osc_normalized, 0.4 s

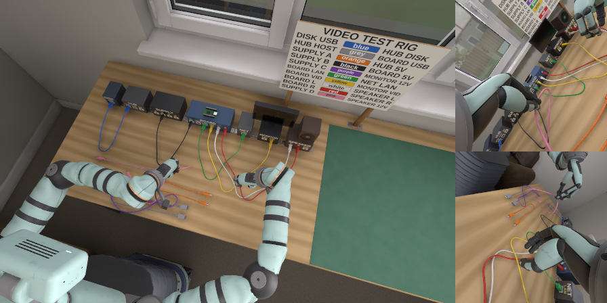R 597 -385 863, 6 0 -100, -1 100 0, 20, tips 13 23 104, 20 56 105, 6 56 106. L 571 -136 924, 24 0 -97, -93 27 -23, 0, tips 11 -34 105, 19 -37 104, 5 -42 106. Base. Camera 344 -395 1792, 36 11 -93, 26 -97 -1

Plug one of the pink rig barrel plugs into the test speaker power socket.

[0.000, 0.000, 0.000, 0.000, 0.000, 0.000, 0.50, 0.000, 0.000, 0.000, 0.000, 0.000, 0.000, 0.000, 0.000, 0.000, 0.006, -0.168, -0.271, 0.000, 0.102, 0.001, 0.99, 0.000, 0.000, 0.000, 0.000, 0.000, 0.000, 0.000, 0.000, 0.000, 0.000, 0.000, 0.000]
